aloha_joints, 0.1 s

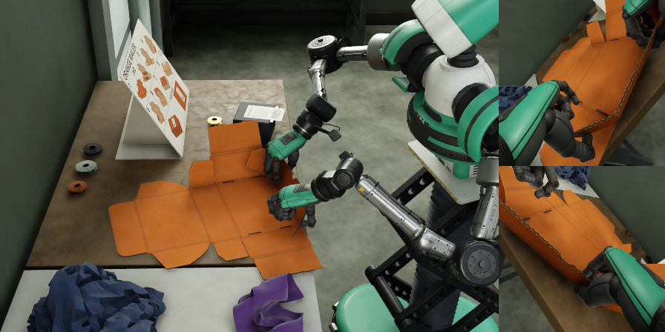R joints 68 57 -77 131 30 -70 67, 459 -104 25, 12 3 -99, 97 21 12, 0, tips 15 40 123, 16 53 125, 4 52 124, -12 48 121, -28 50 109. L joints 32 33 -28 120 38 -75 10, 498 91 43, 12 -8 -99, -82 55 -14, 34, tips 15 -13 110, 15 -81 111, 6 -43 74, -10 -40 66, -22 -39 60. Torso joints 239. Base. Camera 919 1227 1011, -23 -80 -56, -96 27 1
[0.558, 0.582, -0.494, 2.097, 0.672, -1.315, 0.183, 0.36, 0.015, -0.013, 0.110, 0.015, -0.081, 0.111, 0.006, -0.043, 0.074, -0.010, -0.040, 0.066, -0.022, -0.039, 0.060, 1.186, 0.992, -1.350, 2.281, 0.531, -1.227, 1.167, 0.00, 0.015, 0.040, 0.123, 0.016, 0.053, 0.125, 0.004, 0.052, 0.124, -0.012, 0.048, 0.121, -0.028, 0.050, 0.109, 0.239, 0.000, 0.000, 0.000]

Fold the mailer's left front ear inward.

[0.653, 0.551, -0.527, 1.988, 0.838, -1.292, -0.016, 0.35, 0.015, -0.013, 0.110, 0.015, -0.081, 0.111, 0.006, -0.043, 0.075, -0.010, -0.040, 0.067, -0.021, -0.039, 0.060, 1.177, 0.988, -1.359, 2.269, 0.529, -1.220, 1.169, 0.00, 0.017, 0.067, 0.111, 0.019, 0.034, 0.116, 0.004, 0.047, 0.122, -0.011, 0.044, 0.119, -0.028, 0.050, 0.109, 0.238, 0.000, 0.000, 0.000]
